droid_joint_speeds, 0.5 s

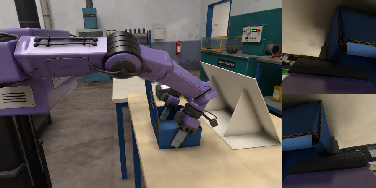R joints 95 0 37 47 -1 -99 -124, 528 -96 25, -46 1 -89, 0 -100 -1, 17. L joints 91 13 54 54 -19 -101 -117, 524 132 22, -44 -1 -90, 1 -100 0, 13. Torso joints 829. Base. Camera 372 -675 413, 6 95 -31, 100 -7 -4

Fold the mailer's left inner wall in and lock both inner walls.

[-0.06, -0.03, -0.01, -0.08, 0.01, -0.02, 0.00, 0.82, -0.01, -0.01, 0.00, -0.03, 0.01, -0.01, 0.00, 0.91, 0.000, 0.000, 0.000, 0.000]
